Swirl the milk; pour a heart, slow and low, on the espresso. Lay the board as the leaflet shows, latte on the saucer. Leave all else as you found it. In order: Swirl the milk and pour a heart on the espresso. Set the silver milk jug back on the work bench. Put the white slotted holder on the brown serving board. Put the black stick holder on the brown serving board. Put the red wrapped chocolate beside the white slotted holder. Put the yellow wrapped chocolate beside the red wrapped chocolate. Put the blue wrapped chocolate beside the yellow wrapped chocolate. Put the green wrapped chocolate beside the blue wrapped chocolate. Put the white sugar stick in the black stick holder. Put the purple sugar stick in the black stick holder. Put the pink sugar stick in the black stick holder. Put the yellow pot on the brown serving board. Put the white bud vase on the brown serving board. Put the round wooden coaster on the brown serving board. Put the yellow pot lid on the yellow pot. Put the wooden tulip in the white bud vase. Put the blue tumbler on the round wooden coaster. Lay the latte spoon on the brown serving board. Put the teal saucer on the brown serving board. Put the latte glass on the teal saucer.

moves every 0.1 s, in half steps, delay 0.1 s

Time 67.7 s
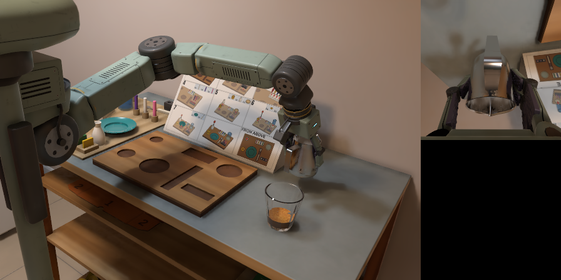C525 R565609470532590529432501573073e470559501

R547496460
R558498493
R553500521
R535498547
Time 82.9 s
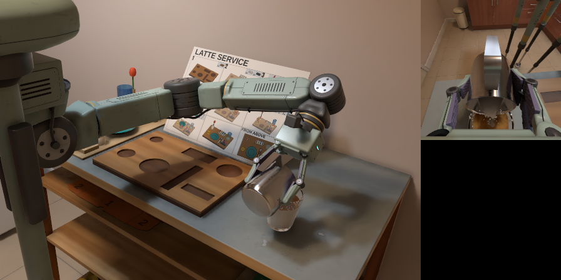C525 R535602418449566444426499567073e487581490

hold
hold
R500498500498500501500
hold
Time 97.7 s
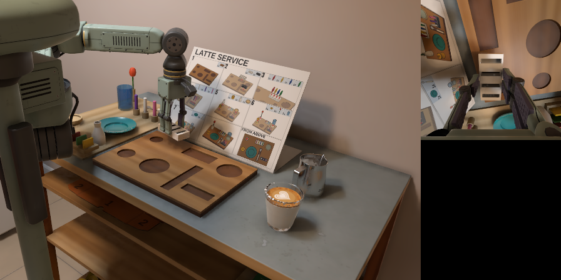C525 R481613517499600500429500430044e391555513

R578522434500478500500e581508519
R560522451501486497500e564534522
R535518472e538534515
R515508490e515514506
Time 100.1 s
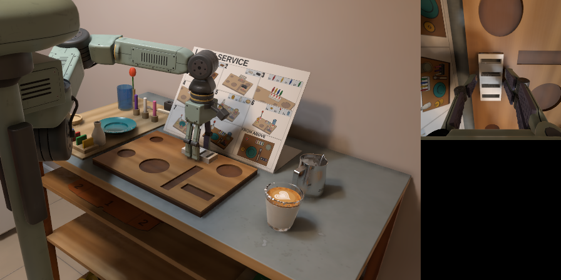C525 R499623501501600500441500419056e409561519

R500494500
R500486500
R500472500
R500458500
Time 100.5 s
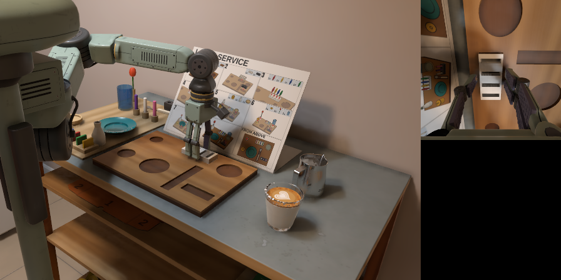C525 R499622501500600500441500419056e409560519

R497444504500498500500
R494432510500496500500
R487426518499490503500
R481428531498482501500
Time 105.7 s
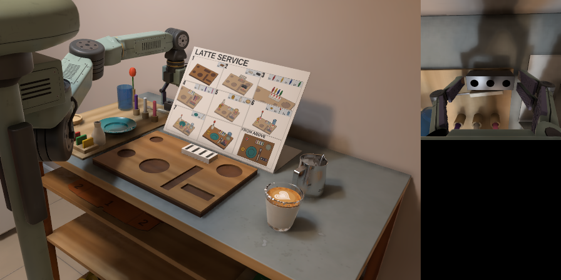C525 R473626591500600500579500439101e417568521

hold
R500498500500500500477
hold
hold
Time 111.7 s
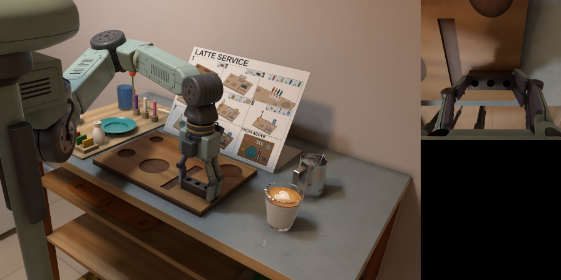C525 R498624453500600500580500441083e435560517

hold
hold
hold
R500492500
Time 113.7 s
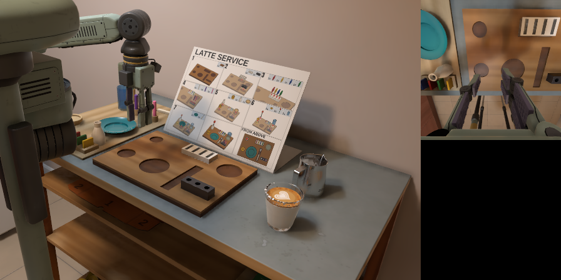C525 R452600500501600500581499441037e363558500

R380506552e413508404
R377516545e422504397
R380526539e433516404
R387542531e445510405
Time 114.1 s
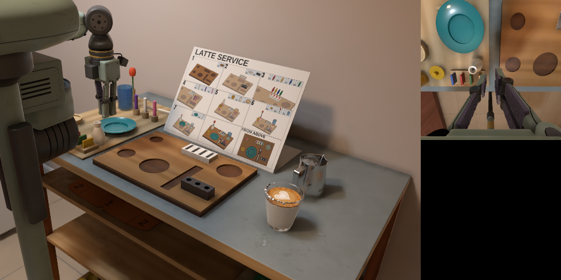C525 R427601511501600500581499441016e344559479

R405554523e459516422
R435552511
R467538502
R488520500
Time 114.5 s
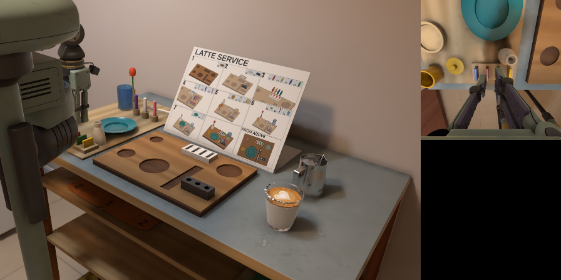C525 R407611516501600500581500441016e335563463

hold
hold
R502500499
R502502499
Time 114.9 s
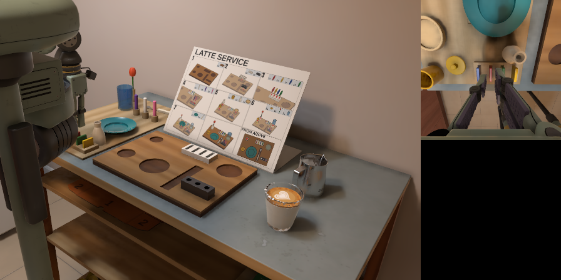C525 R405613516500600500581500441016e334565462

R500508500
R497516499
R496530497
R498540496
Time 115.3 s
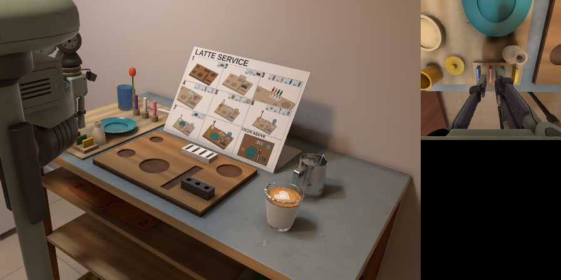C525 R405615516500600500581500441016e334566461

R499538498
R500526500
R500514500
hold
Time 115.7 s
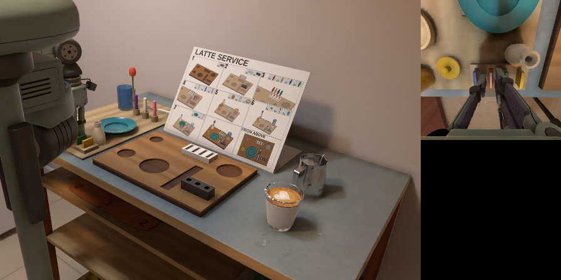C525 R405622516500600500581500441016e333569461

hold
hold
R500500500500500500490
hold
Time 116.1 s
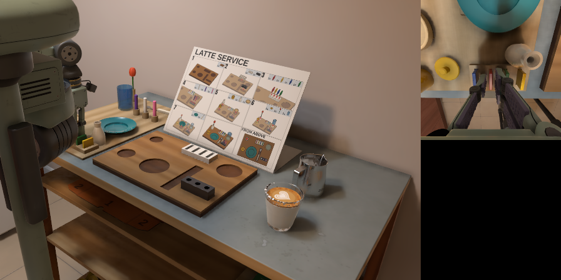C525 R405623515500600500581500441016e333570461

hold
hold
hold
hold
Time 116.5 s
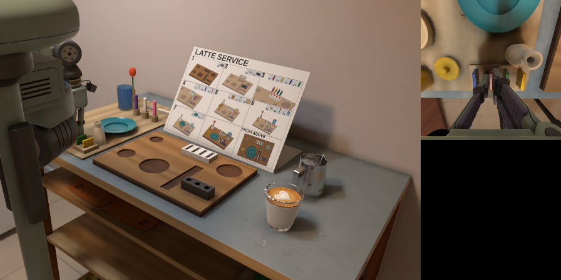C525 R405623516500600500581500441006e333570461

R500488500
R500468500
R506444499
R517424498
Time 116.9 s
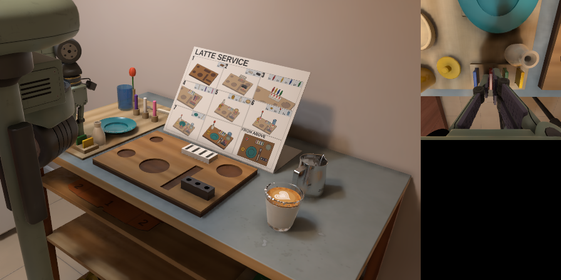C525 R405620515500600500581500441006e333568461

R539414497
R568416495501500497500
R594434492503500496500
R611452489504500495500
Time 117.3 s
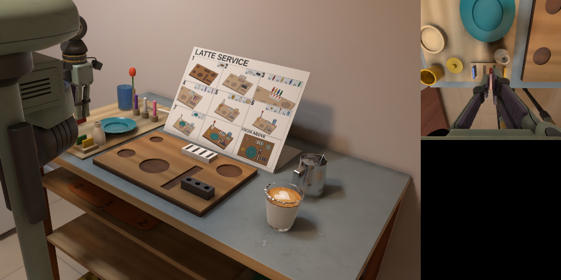C525 R413603515500600501581500441006e338558466

R619472489505500497500
R621486488504500495500e567480589
R626498488504500495500e576492595
R621506488506500494500e582512599
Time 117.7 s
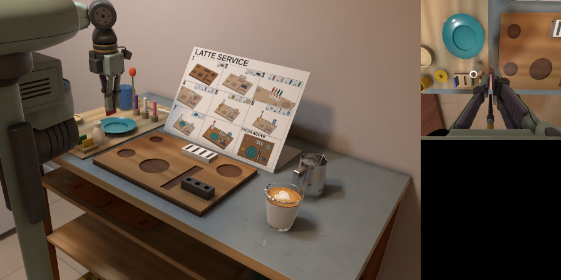C525 R437596512502600504581501441006e351549481

R623514487506500494500e591508591
R621522488504500495500e599524592
R619530489504500495500e604520580
R619540487504500495500e604508564
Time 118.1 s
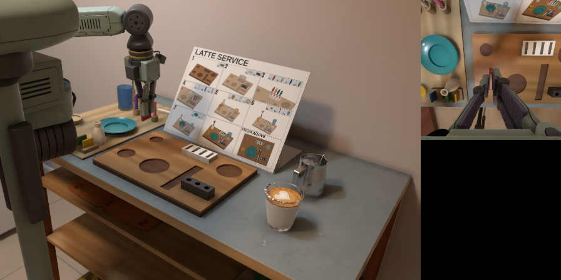C525 R462598510505600508581501441006e369550501

R608548488504500495500e595506548
R597556490504500495500e592536550
R574554493e571546541
R544544496e543532524
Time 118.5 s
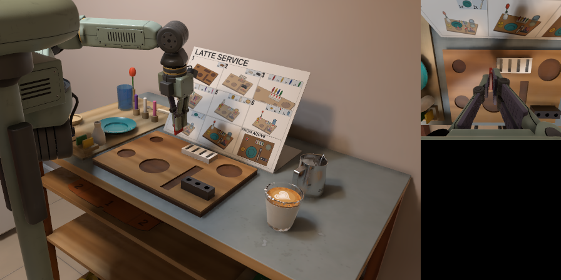C525 R485608507507599510581500441006e391554513

R520526498
R507512501
hold
hold
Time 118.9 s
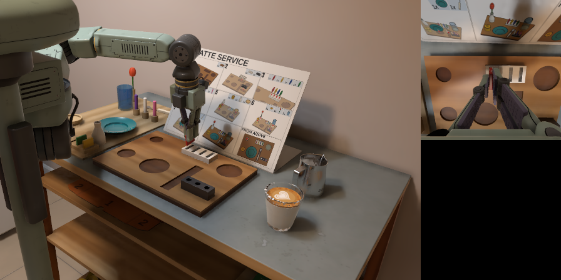C525 R491614507508599511581500441006e397558516

hold
hold
R500504500
R499506498502498499500
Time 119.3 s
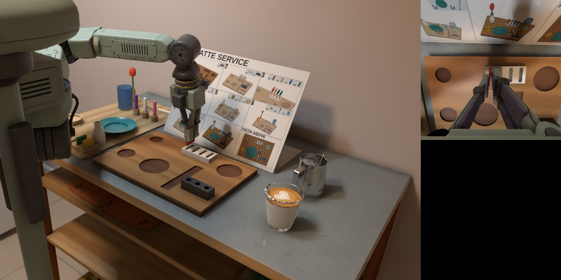C525 R491614507508599511581500441006e397558516

R498510496
R496512497500498500500
R496512497
R496512497
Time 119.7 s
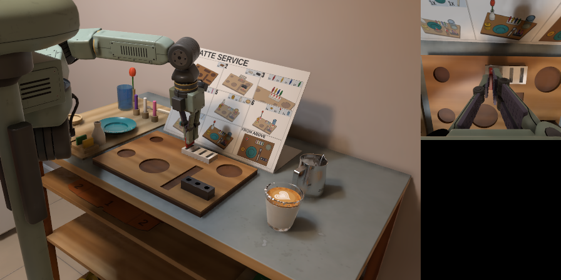C525 R491616506508599512581500442006e397559516

R499510498495500503500
R502510504490500508500
R506512506485500510500
R506514506483500511500
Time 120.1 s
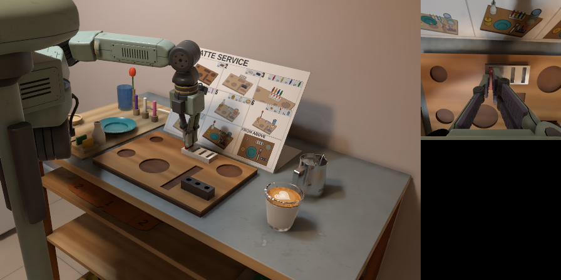C525 R490618506506600508582500442006e398560517

R504510503489500509500
R501506502
hold
hold
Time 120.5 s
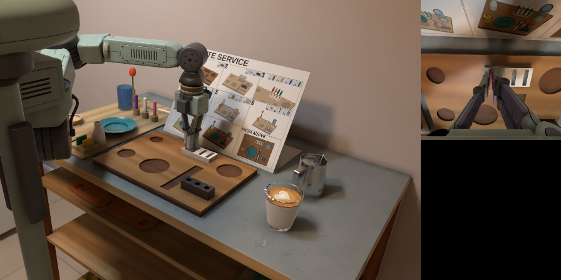C525 R491620507500600500582500442006e402562518

hold
R500500500500500500507
hold
hold
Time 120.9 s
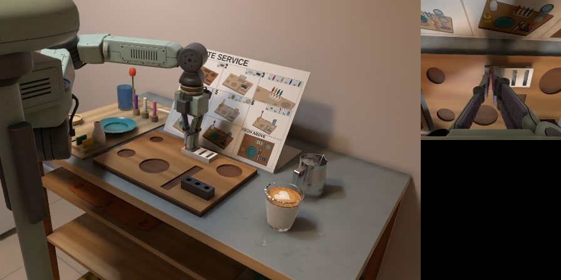C525 R491620507500600500582500442006e401562518

hold
R500496500
R500490500
R500478500
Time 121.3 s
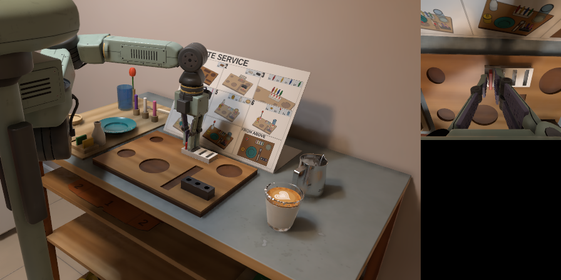C525 R491620507500600500582500442013e402562518

R500466500
R486452503
R459438509
R427436513500500500503
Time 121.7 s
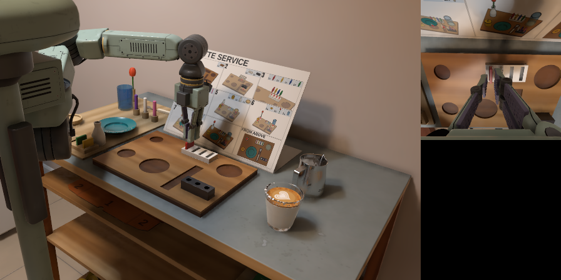C525 R490613507500600500582500442013e401559517

R397446516
R380466514e386512460
R372480512
R369490506498502501500e378520437
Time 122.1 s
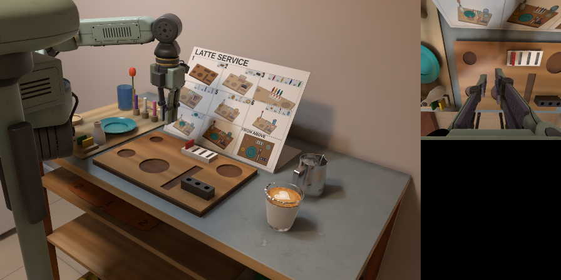C525 R471602510501600500582500442016e381557510

R368498500e377500415
R365508495e380500399
R369520490e390500387
R379532487e404522393
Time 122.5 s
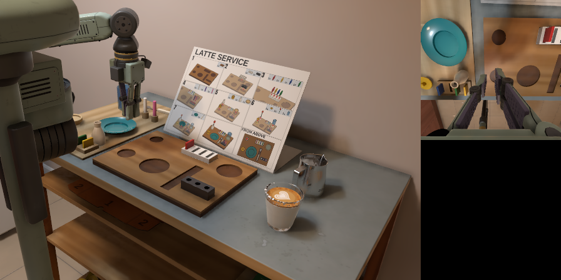C525 R443601511501600500581499442016e356559493

R387546485e419522391
R414548486e442512407
R446544489e465508437
R474528494
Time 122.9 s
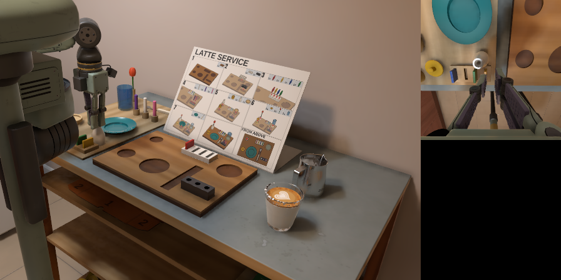C525 R421609508501600500581499442016e339563471

R493514499
hold
hold
hold
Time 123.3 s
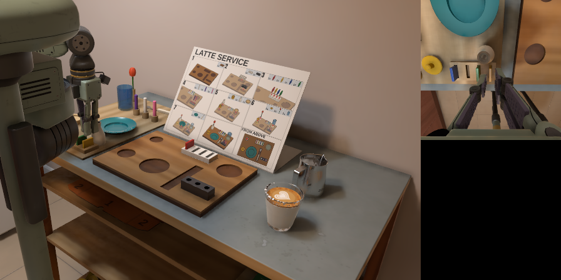C525 R418613507500600500581500441016e337564468

R499508498
R497516499
R496530497
R497538499
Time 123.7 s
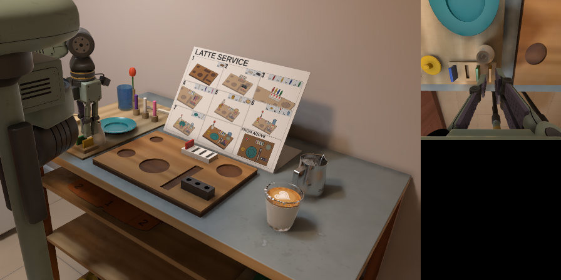C525 R417615507500600500581500441016e337565468

R499538498
R500526500
R500512500
R500504500
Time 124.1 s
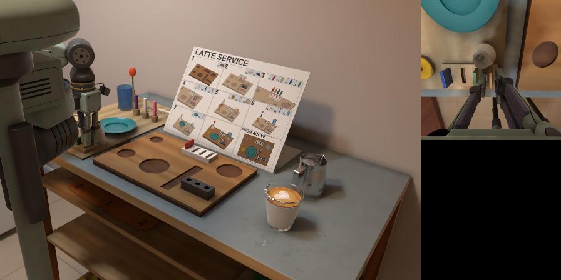C525 R417622507500600500581500441016e336568468

hold
hold
R500500500500500500490
hold
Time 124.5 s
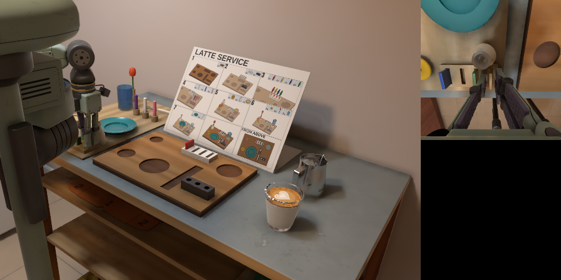C525 R417622507500600500581500441016e336568468

hold
hold
R500496500
R500478500
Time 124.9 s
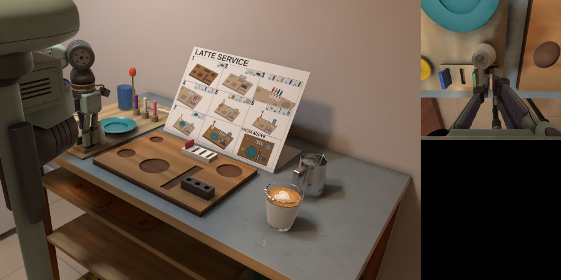C525 R417622507500600500581500441006e336568468

R503458501
R526442506502500499500
R557438512
R587444516502500499500
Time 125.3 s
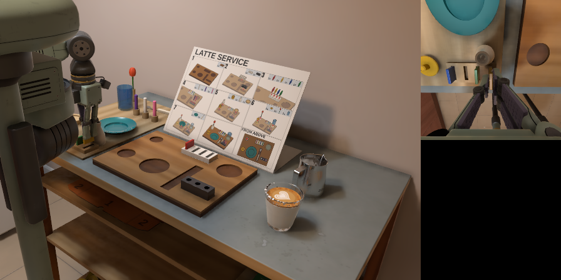C525 R419615507500600500581500442006e337564469

R607450516504500498500
R617460513504500495500
R619468509506500494500e586462581
R625474504506500494500e596488591
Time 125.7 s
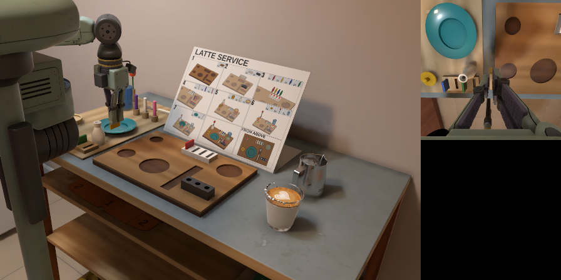C525 R439604510501600503581500442006e352553485

R624482498506500494500e600500586
R626490492506500494500e608512584
R624498489508500493500e610502567
R623510482506500494500e613506559
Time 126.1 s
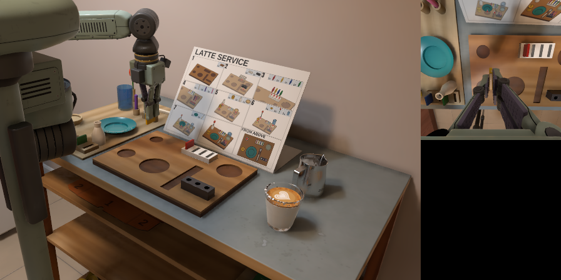C525 R465600510504600506581500442006e373551503

R618524478506500494500e617520554
R601546476504500495500e599528543
R579560477504500495500e577522528
R546556484
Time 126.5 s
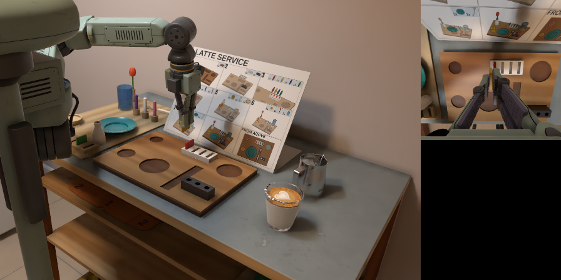C525 R489605506507599510581500442006e396554515

R522542490
R505522497
hold
hold
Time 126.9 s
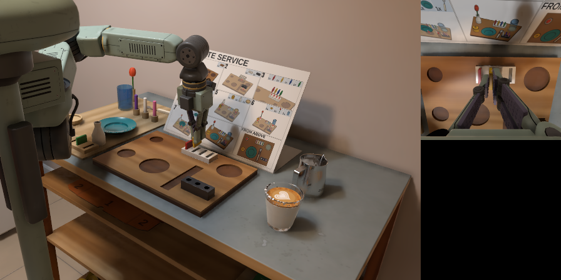C525 R496614503508599511581500442006e403556517

hold
hold
R498502501
hold
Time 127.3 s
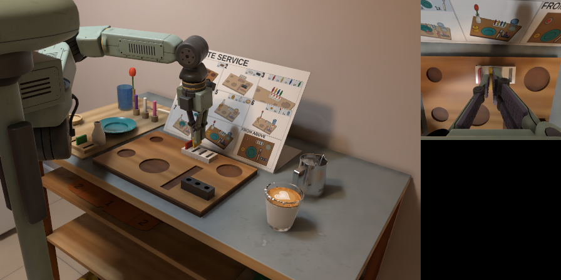C525 R496614503508599511581500442006e403556517

hold
hold
R498502501
hold
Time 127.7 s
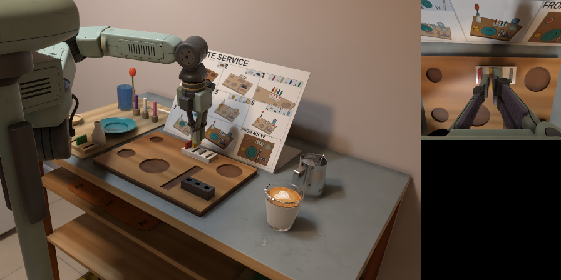C525 R496614503508599511581500442006e403557517

R499504498
R499504498
R498508496
R496510497
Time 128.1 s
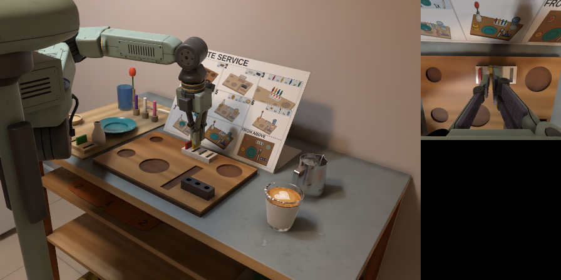C525 R496615503508599511581500442006e402557517

R498512496
R498512496498500501500
R499512498494500506500
R501516502489500509500
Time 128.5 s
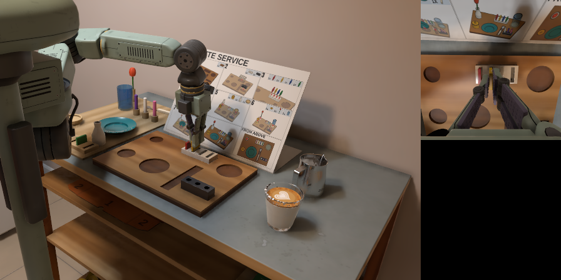C525 R495616503508599512581500442006e402557517

R504522503483500511500
R504528503482500512500
R501528502
hold
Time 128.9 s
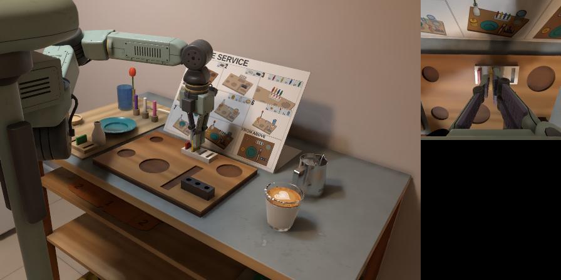C525 R496617503502600502581500442006e406559518

R500514500498500501500
hold
hold
hold
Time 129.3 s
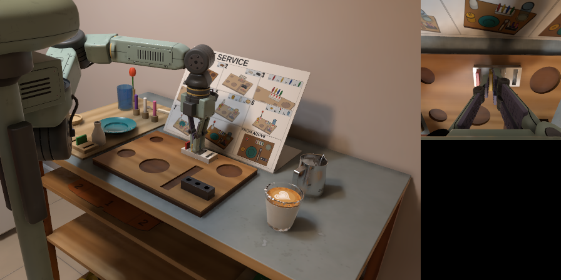C525 R496620503500600500581500442006e407561519

R500498500500500500507
hold
hold
hold
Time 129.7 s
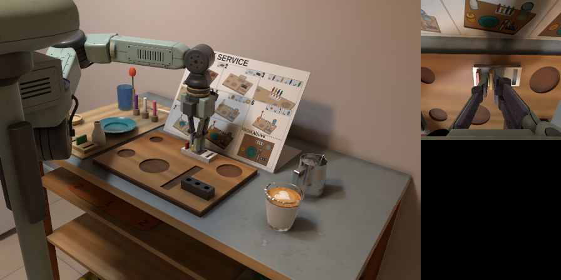C525 R496620503500600500581500442013e407561519

hold
R500494500
R500486500
R500472500
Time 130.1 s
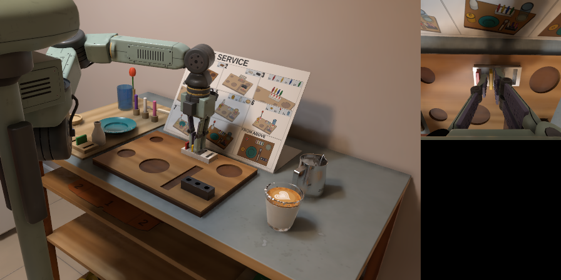C525 R496620503500600500581500442013e407561519

R496460502
R469452506
R436452512
R405460518
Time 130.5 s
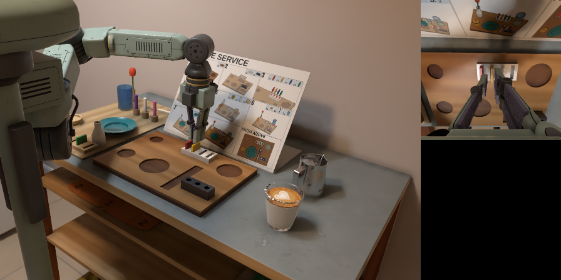C525 R494612504500600500581500442013e404557517

R390470520500500500503
R379478521e385516461
R376482520e385524454
R377488522e390526446
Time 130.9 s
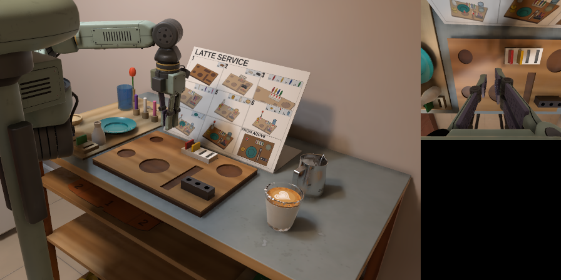C525 R472605508501600500581500442016e382557511

R377490522e389498424
R376494520e395494414
R373496522e401492404
R377502522e413500404
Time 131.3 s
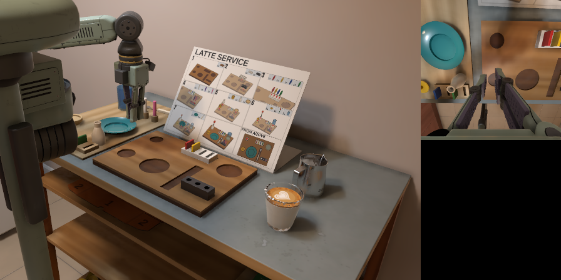C525 R446603512501600500581500442016e358559496

R377508522e424508405
R376514520e435502399
R381520520e447510408
R392530519e458506416
